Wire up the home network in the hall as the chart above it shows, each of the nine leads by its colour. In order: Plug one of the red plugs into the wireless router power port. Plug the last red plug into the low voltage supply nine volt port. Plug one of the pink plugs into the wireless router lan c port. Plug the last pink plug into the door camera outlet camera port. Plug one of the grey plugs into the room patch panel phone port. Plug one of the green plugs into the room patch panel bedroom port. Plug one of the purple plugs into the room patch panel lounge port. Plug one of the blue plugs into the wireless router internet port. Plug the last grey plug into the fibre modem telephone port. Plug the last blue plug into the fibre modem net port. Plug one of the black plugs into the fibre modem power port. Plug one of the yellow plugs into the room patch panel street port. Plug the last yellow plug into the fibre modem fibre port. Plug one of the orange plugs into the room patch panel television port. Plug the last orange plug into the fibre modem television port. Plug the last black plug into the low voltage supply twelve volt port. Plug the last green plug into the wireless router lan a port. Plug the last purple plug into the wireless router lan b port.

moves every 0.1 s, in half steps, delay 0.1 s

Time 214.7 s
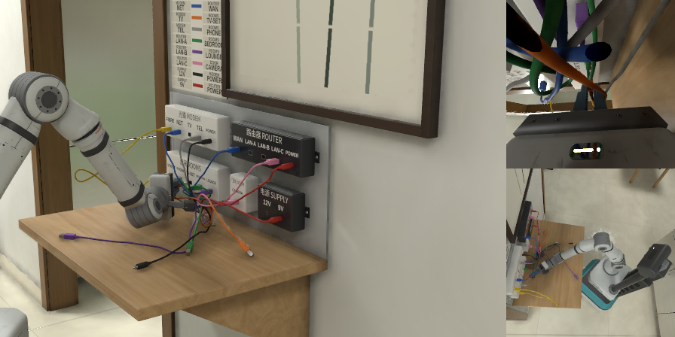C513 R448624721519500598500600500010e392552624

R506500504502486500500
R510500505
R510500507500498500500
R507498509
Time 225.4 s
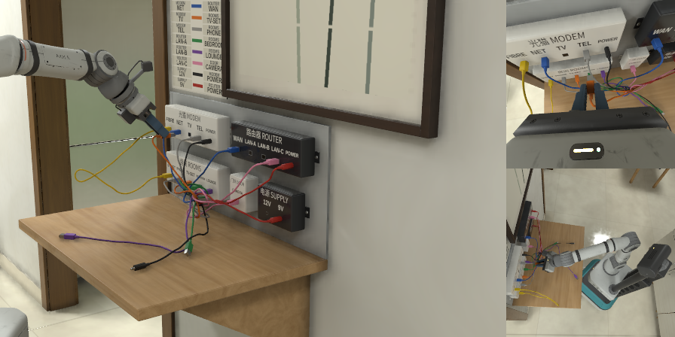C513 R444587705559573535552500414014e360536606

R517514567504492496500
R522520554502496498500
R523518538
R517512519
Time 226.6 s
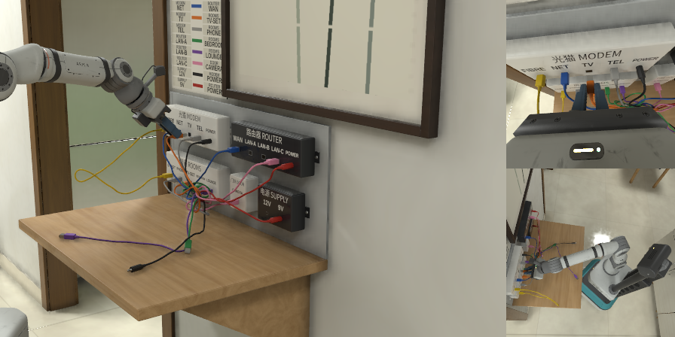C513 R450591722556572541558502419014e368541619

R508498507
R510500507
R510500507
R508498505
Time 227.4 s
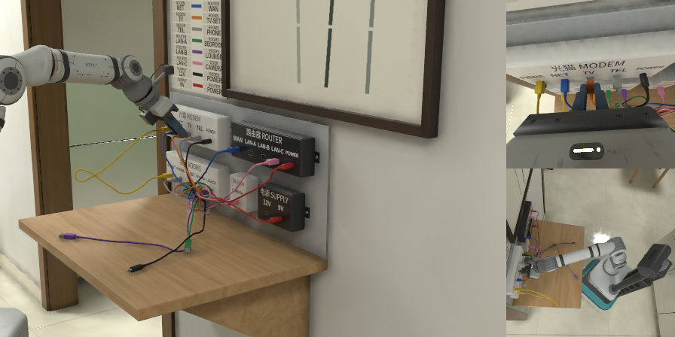C513 R453591725553574541559502420014e371543622

R513498509
R515498511
R517498513
R519498513
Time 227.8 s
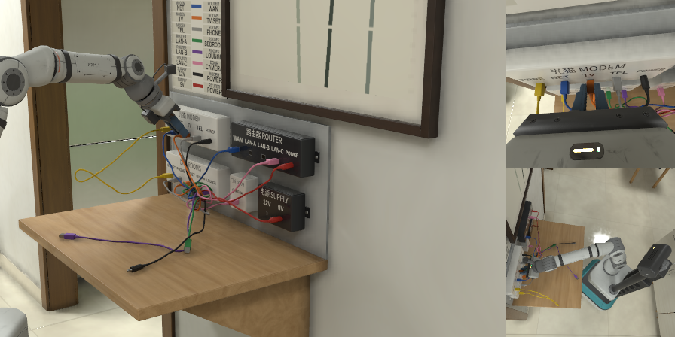C513 R454591725553574541559502420014e372544624

R519498513
R523498516
R504502502502500498500
R504500502
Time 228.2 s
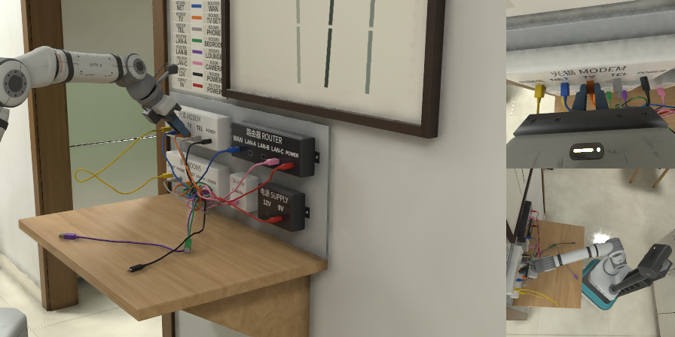C513 R454591726552575540559502419014e373545625

hold
hold
hold
hold
R502498500502500496500
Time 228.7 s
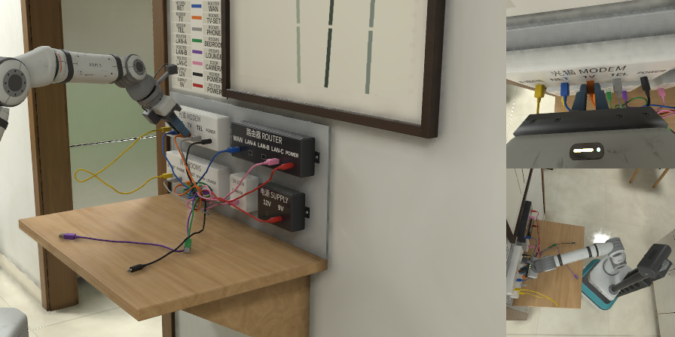C513 R454591726553575541559503419014e373544624

R500498500
R498498498
hold
hold
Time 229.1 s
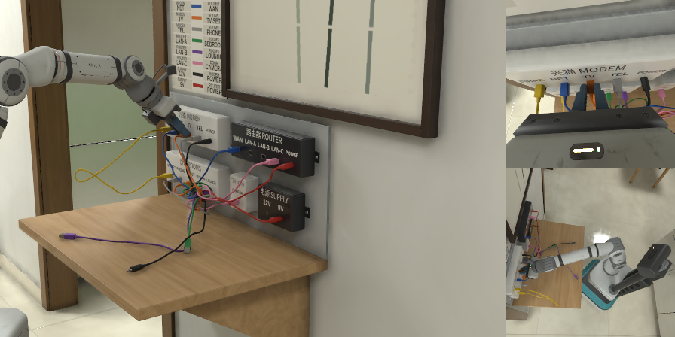C513 R454591726554573542559502419014e372543623

R498498498502500500510
R498498498502500500509
hold
hold
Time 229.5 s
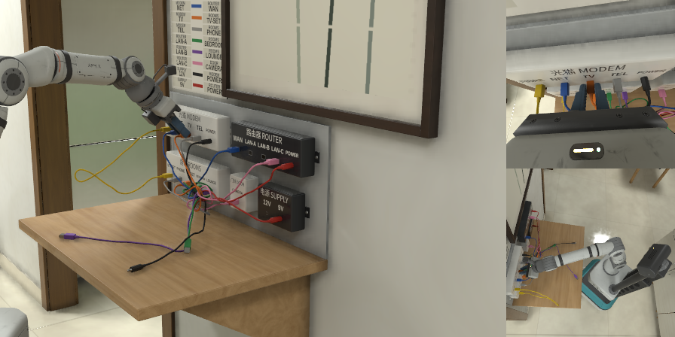C513 R454591726554573542559503420020e372543623

R500500500
hold
hold
R487484491
R473468480500502500500
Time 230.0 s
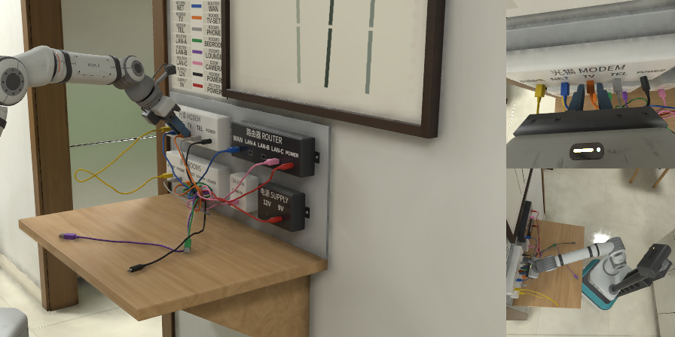C513 R454591726554573542559503419023e372543623

R464454471500506500500
R464456467498514500500
R473466458498528500500
R481480449500540500500
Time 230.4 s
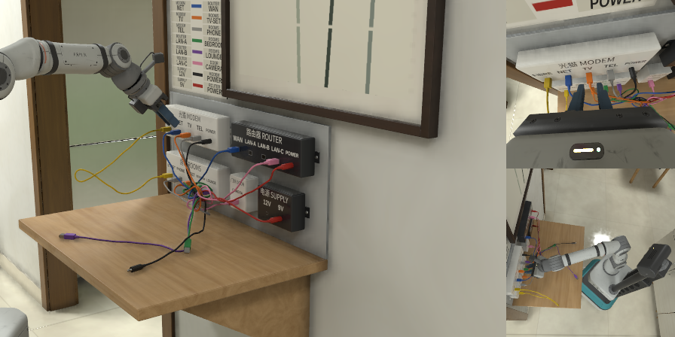C513 R447582719557573538553502415023e367540618

R490496437500552500500
R493508427500558500500
R494514417500564500500
R494518409500570500500
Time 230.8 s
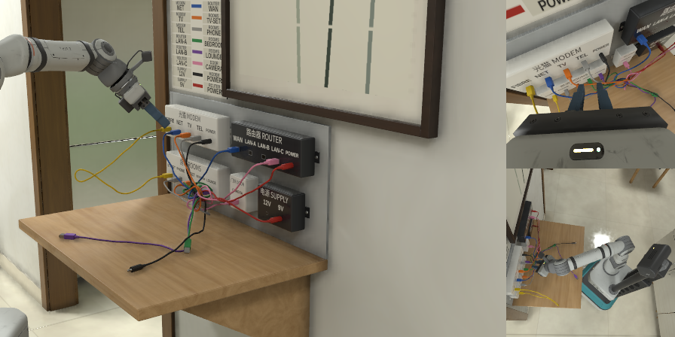C513 R445582706567573515519503402023e363538615

R494522409498574500500
R494526407498574502500
R494526407498574502500
R492524407500574502500
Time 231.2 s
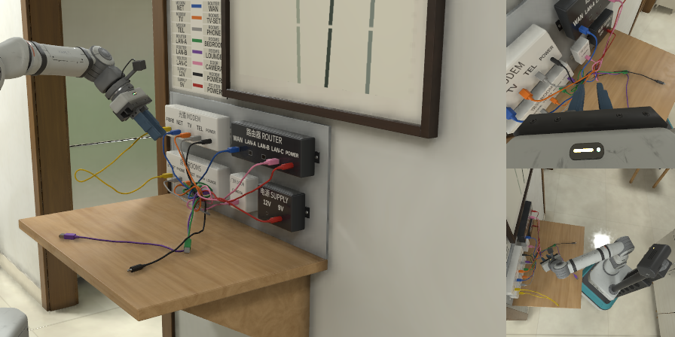C513 R443586687565573479468502405023e363539616

R488524409500574502500
R486526409500574502500
R486524409500574502500
R486524413500574502500
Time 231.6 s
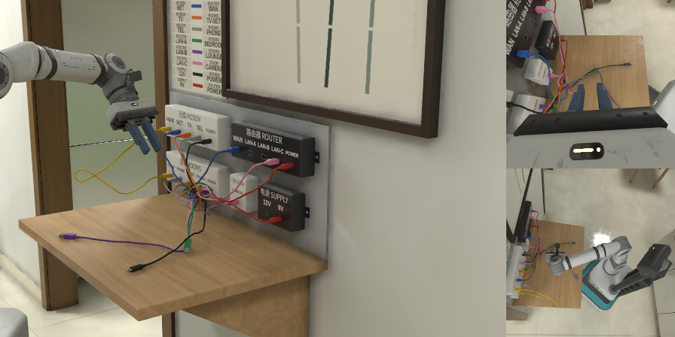C513 R441591668546573450424502435023e366540618

R484524415500574502500
R484524415500574502500
R484522417500574502500
R484522419500574502500
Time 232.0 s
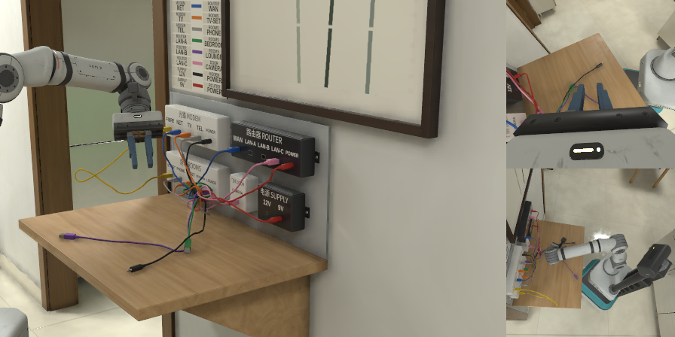C513 R438595650514573434402502482023e371541617

R483524423500572502500
R485524425500570502500
R488526435500566500500
R494528443500562500500
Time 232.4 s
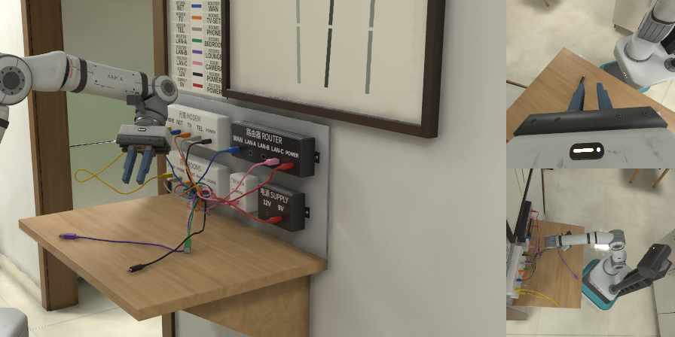C513 R435600634478573436406501533023e377541612

R497530456502556500500
R503534462502548500500
R508550464500532500500
R515566463500518500500
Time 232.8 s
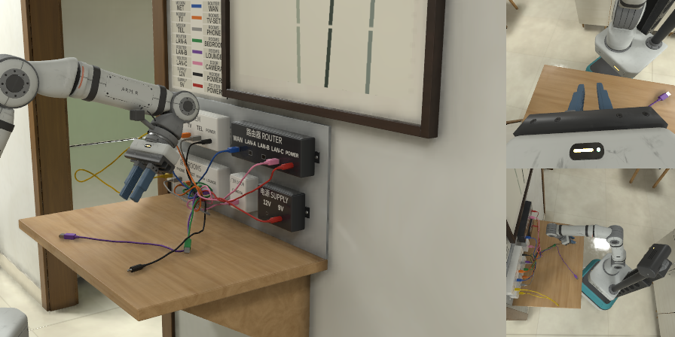C513 R434607625456574449425500566023e383542608

R520574465500508500500
R524572470
R522560475
R515544483
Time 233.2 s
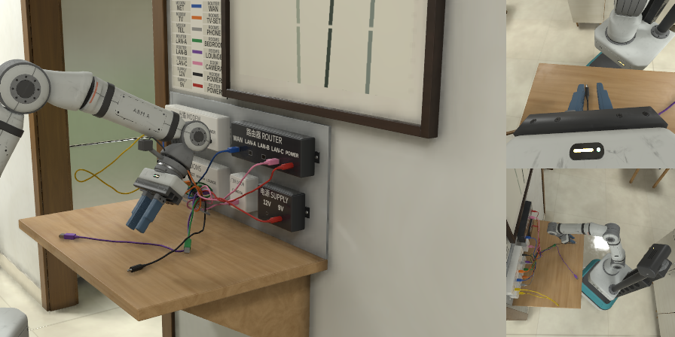C513 R439622618453573451429500570023e389544607

R509524491
hold
hold
R500498500
hold
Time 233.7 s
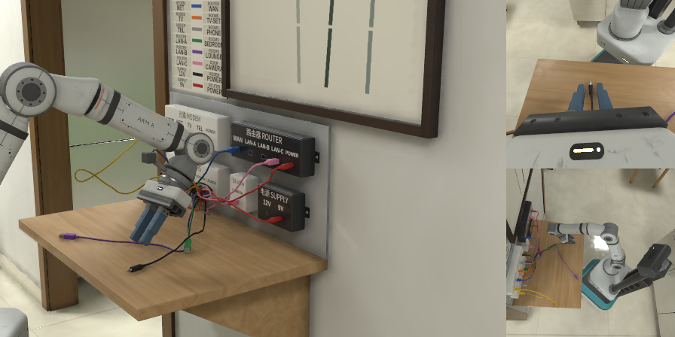C513 R440627616453574451428501570023e391546607

hold
R498518498
R496536494502500500500
R494548494
R494548494502502498500
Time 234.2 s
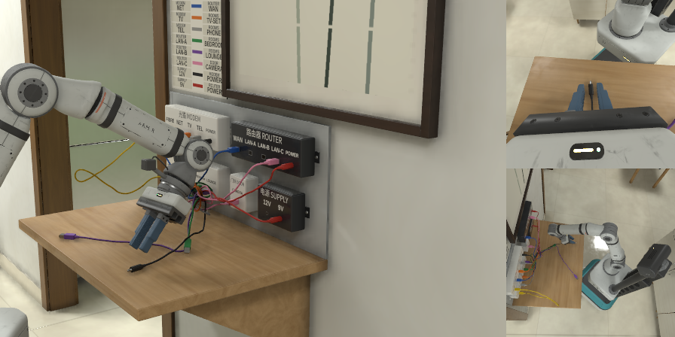C513 R440631615453574452428500570023e392546607

R494540496
R496528496
R498516498
hold
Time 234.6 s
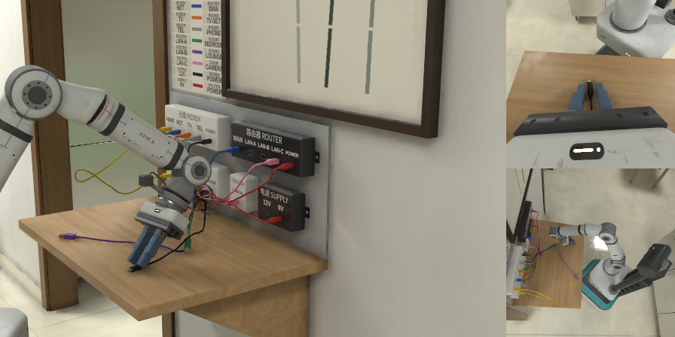C513 R439639614453574452429500570023e394547608

hold
hold
R500498500500500500477
hold
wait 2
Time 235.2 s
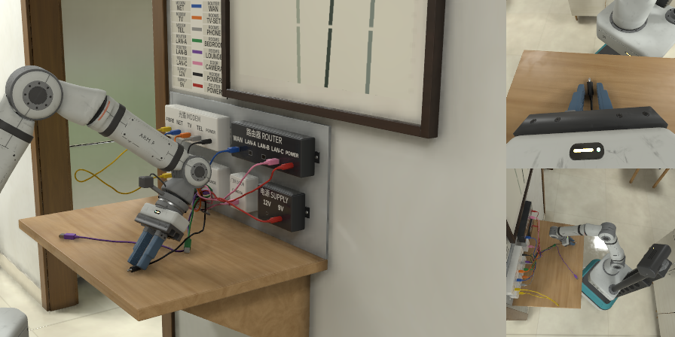C513 R439639614453574452429500570020e394547608

hold
hold
R502488500
R504468498
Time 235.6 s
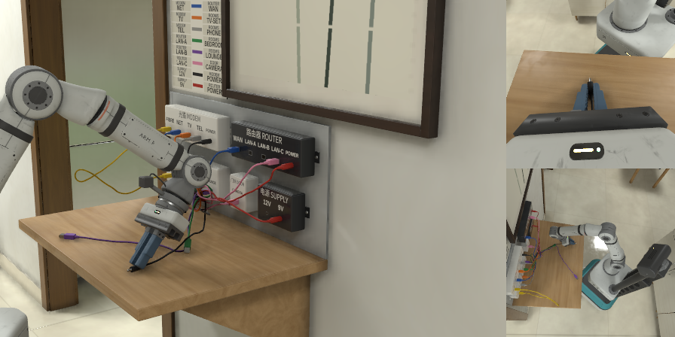C513 R439639614453574452429500570010e394547608

R508458497502492498500
R512464495504476496500
R516472495506462494500
R521476493508454495500
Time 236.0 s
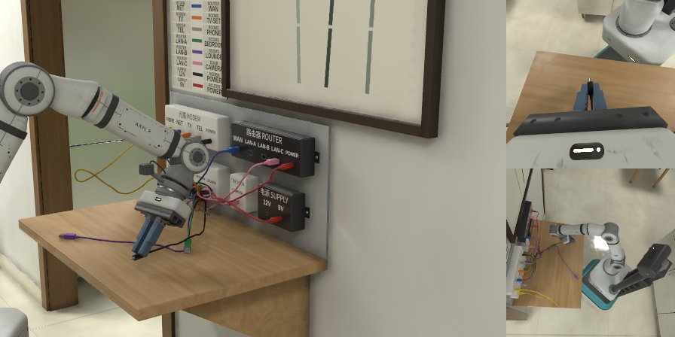C513 R441632614460576449422500562010e391545606

R527476492513446493500
R533476490513440493500
R537476489512434495500
R541478489512430497500
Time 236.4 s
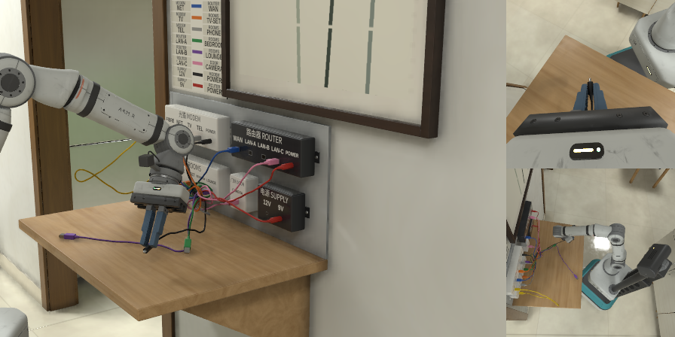C513 R447627612485582445404500527010e382541604

R544480495512430499500
R546482501512430501500
R547486511510428501500
R545490519506426500500
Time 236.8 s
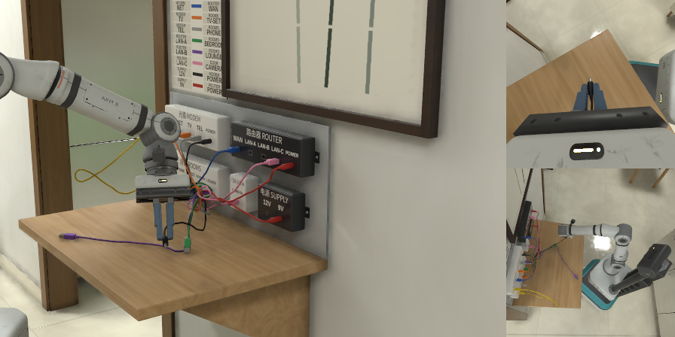C513 R456623611511587452403500477010e374537600

R542494529504428500500
R540496535500428500500
R538498537498428498500
R533500540498428496500
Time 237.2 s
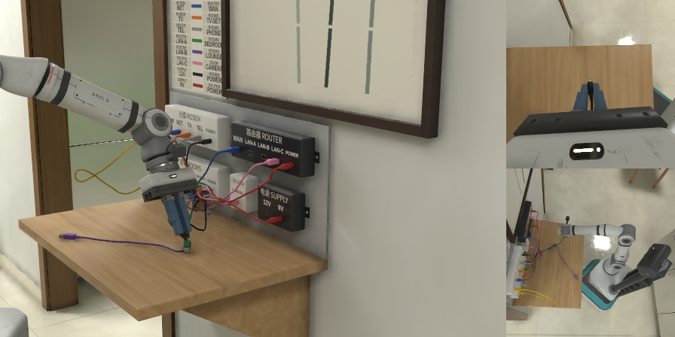C513 R465622617533588465428500431010e370536597

R533502540498428494500
R533502540497428492500
R531502540495428490500
R531502540497428488500
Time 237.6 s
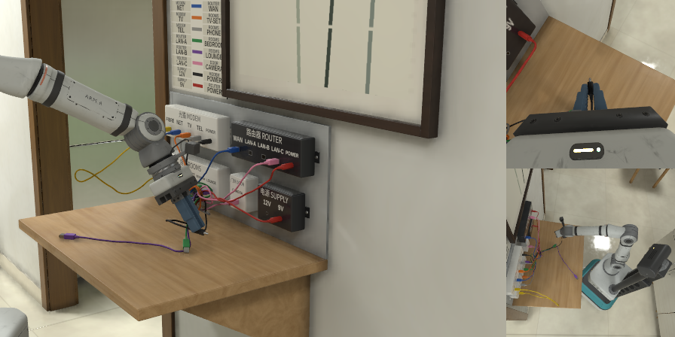C513 R472623626550585486472501404010e367535596

R529502538499432486500
R530504536501436486500
R524504534501442486500
R520502527503452488500
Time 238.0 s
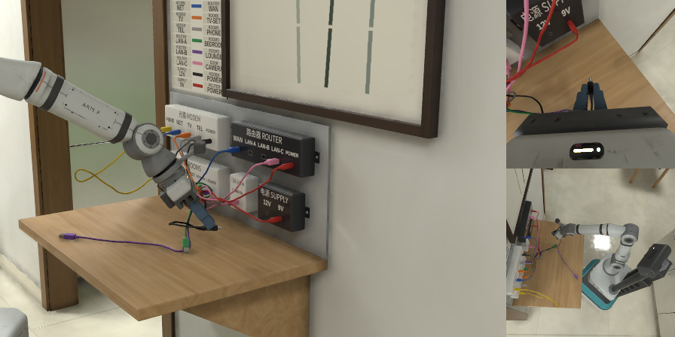C513 R478624634558580512519501402010e367535594

R517502521503460490500
R515502519503464490500
R515504519503466490500
R515504521505466490500
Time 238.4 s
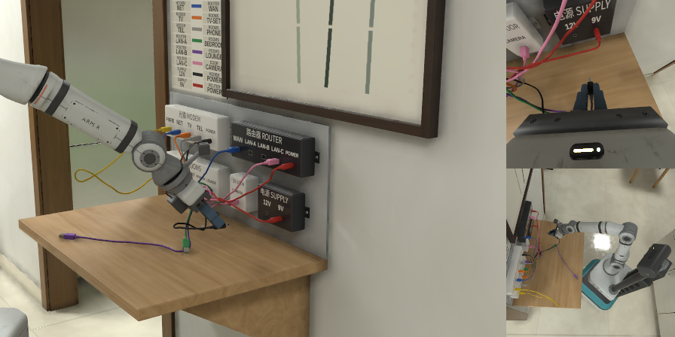C513 R482624638558575530546501411010e370536593

R528506530502476494500
R545506541502488496500
R555502548
R557494544
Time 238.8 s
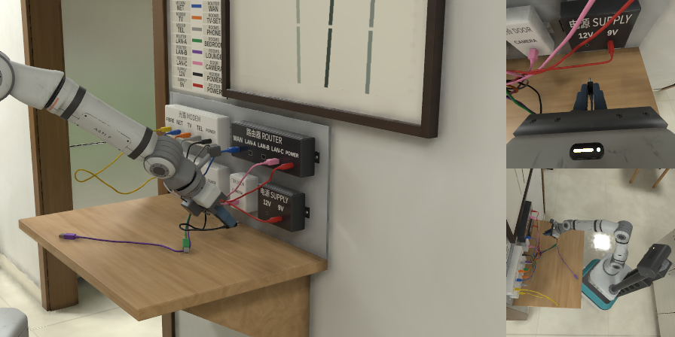C513 R489626645556573540558500418010e377538595

R550486538
R540484531
R523486518
hold
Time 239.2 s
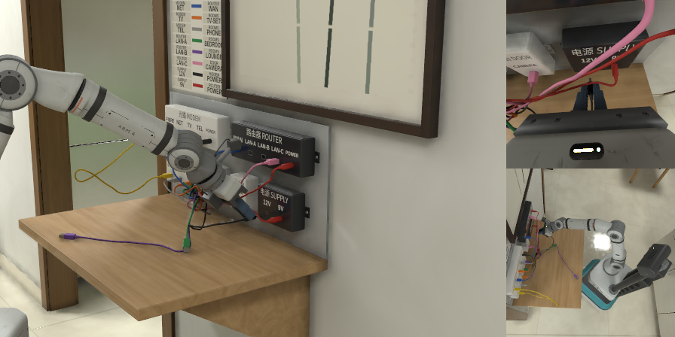C513 R498623652556572540558500418010e386541599

R502498502
hold
hold
R502498502500498502500
R506500504498498502500
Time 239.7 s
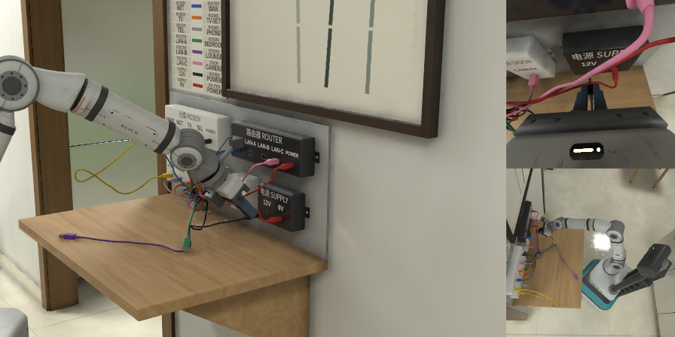C513 R499623653556572540558500418010e386542600

R510500507496500504500
R510500507
R510498507498500504500
R512500507
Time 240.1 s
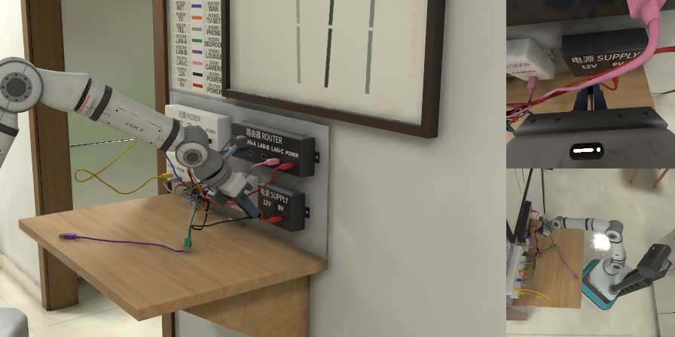C513 R500623654554575539558500419010e388543601

R511500509
R511498509
R509498511
R509498511
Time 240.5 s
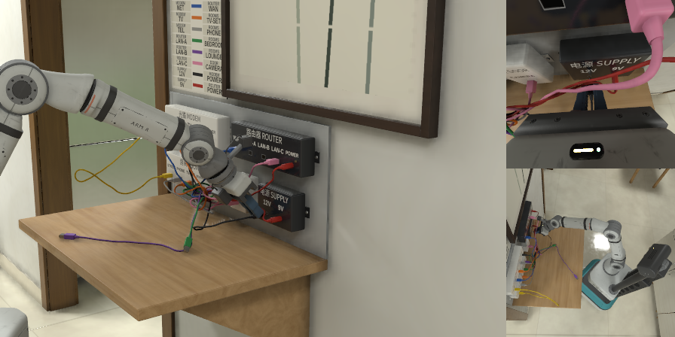C513 R502623655553576538558500418010e390544601

R509498511500498500500
R509498511
R513498513
R515498515
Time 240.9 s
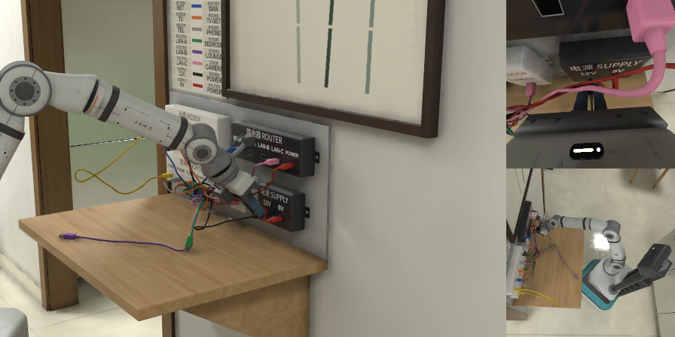C513 R503623655552577538558501418010e392545602

R519498517
R521500519
R525500522
R525500520
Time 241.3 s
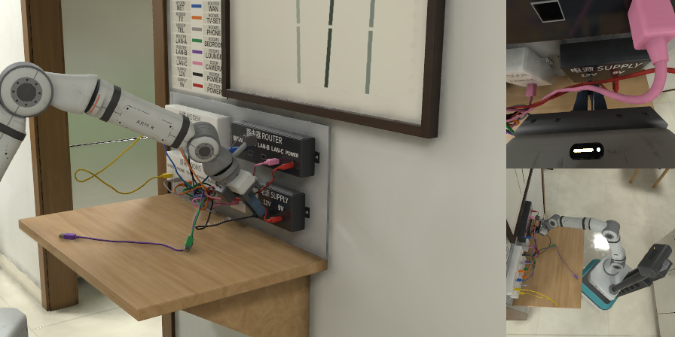C513 R504623656551577537558501419010e393545603

R504504502500500500500
hold
hold
hold
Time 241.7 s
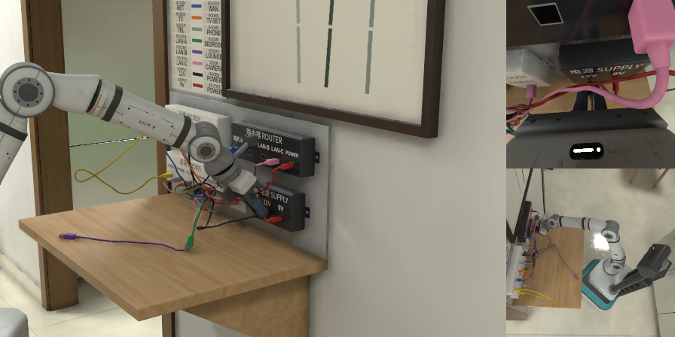C513 R504623656551577537558501419010e393545602

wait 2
R502502502
R500502500
R498502498
R496502498
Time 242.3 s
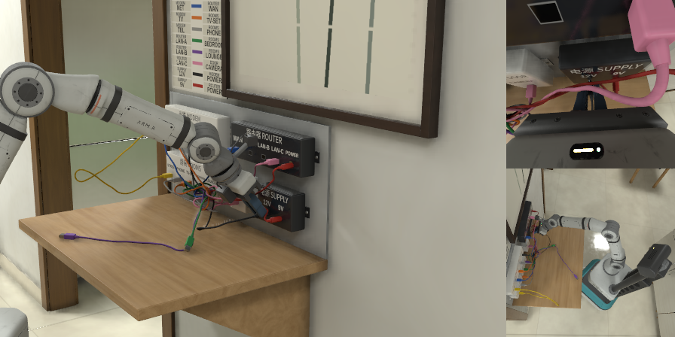C513 R504623656551577538558501418010e393545602

hold
hold
R498502498496500504500
R498500498496502506500
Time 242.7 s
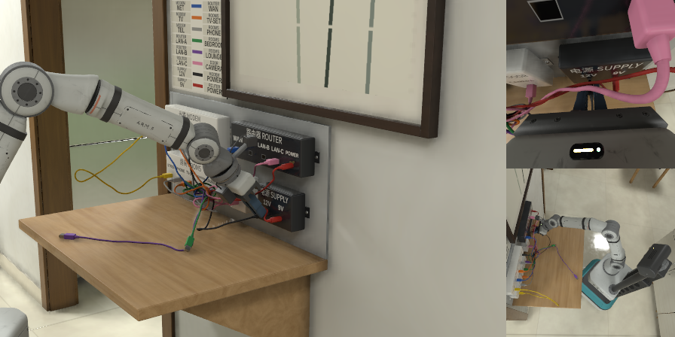C513 R504623656552577538558501418010e392545602

R498500500496502506500
R498500500496502506500
hold
hold
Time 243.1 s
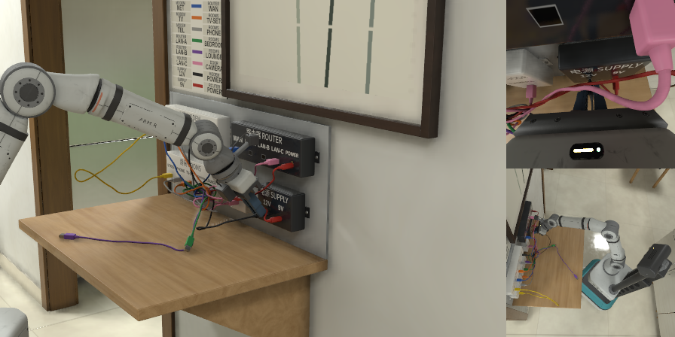C513 R504623656549580535556501417010e393545603

hold
R502502500
R504502502
R506502504
R510502507
R511502509
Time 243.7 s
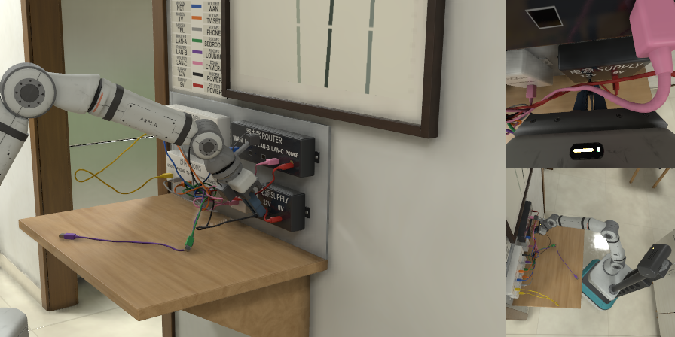C513 R504623656549580535556501417010e393546603

R515502511
R517502513
R521502515
R523500516
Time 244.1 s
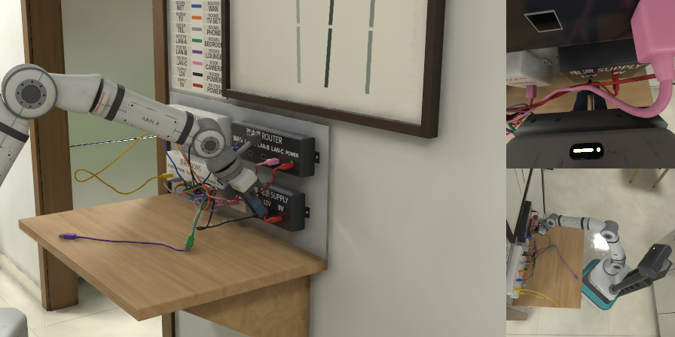C513 R504623656548581534556501417010e394546604

R525500518
R527500520
R531500522
R533500522
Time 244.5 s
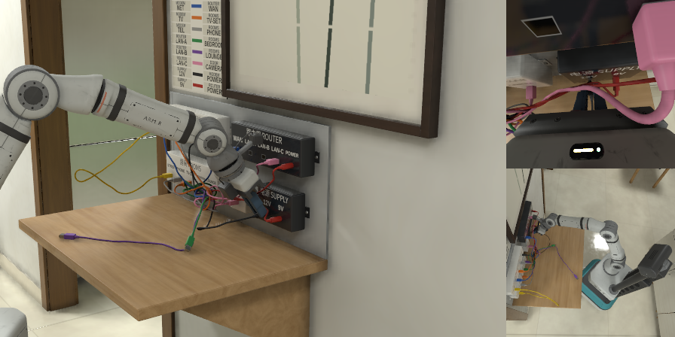C513 R504623656546582533556501417010e395547604

R504504502500500500500
hold
hold
hold
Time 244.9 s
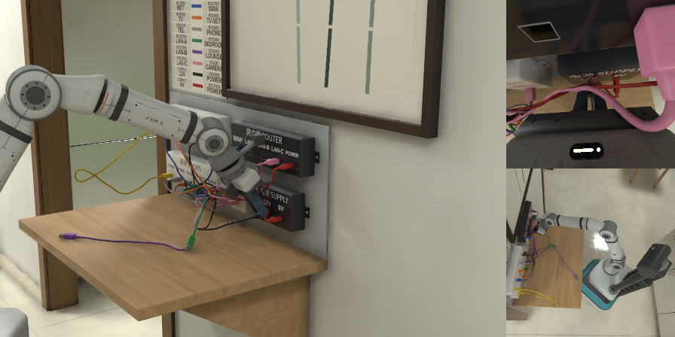C513 R505624656546582533556502417010e395547604

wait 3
R500504500
R496504498
hold
hold
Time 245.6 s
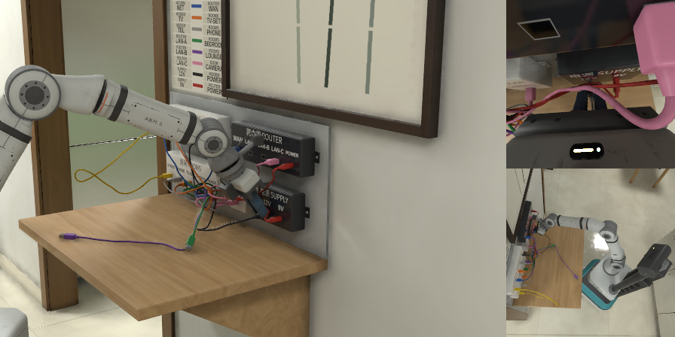C513 R505624656547582533556502417010e395547604

hold
hold
R498502498496500506500
R498502498493500508500
R502502500
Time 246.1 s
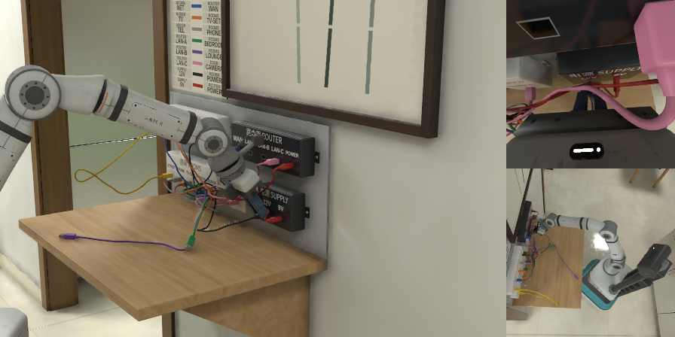C513 R504624656546583533556502417010e395547604

R506504502496498504500
R508504505
R510504507
R511504509
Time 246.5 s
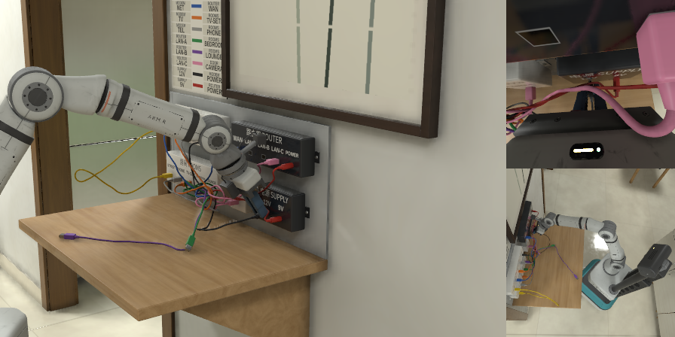C513 R504624656543585531556501417010e396548605

R513506509
hold
R515506511
hold
R517506511
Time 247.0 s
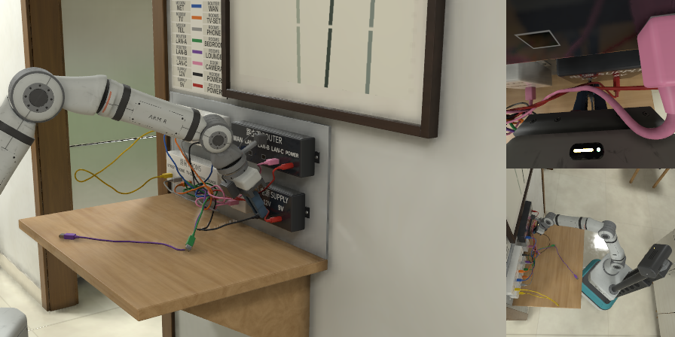C513 R504624656543585531556501417010e397548605

hold
R517504511
R517504511502500496500
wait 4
R510502507
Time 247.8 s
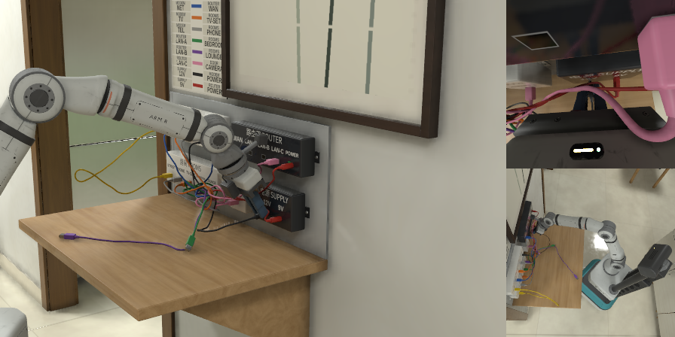C513 R504624656542585531556502417010e397548605

R502500500
R500500500
hold
hold
